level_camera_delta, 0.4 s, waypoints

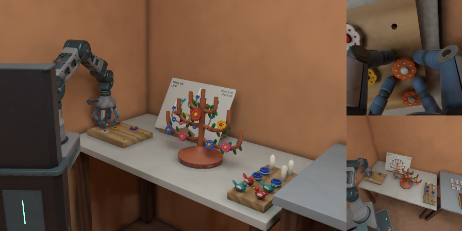R -350 664 1941, 0 100 0, 12 0 99, 49, tips 0 -34 158, 34 0 158, 0 34 157, -34 0 158. Base. Camera 712, 1 30 95, 100 -2 0

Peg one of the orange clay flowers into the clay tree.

R499502500500500500485t500510500i492500500m500493500r510500500 B500500500
